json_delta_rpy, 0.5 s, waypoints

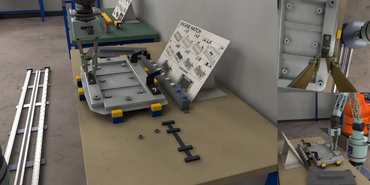R 546 266 91, 0 0 -100, -100 0 0, 22. Camera 468 -841 558, 24 84 -48, 96 -28 0

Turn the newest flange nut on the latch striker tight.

{"arm": {"position": {"x": -3.2, "y": -18.6, "z": -2.1}, "rotation": {"roll": 0.1, "pitch": -0.4, "yaw": 0.1}}}
